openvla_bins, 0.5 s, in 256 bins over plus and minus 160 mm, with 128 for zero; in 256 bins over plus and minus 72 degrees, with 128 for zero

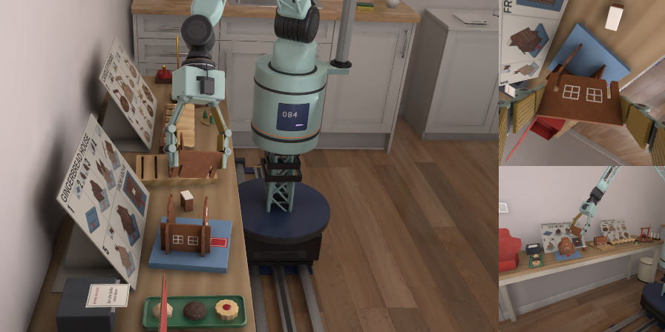R -133 -11 1475, 0 100 -8, 85 4 53, 125. Base. Camera 944, 6 -86 -50

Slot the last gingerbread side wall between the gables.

115 151 101 119 178 128 167 128 128 128
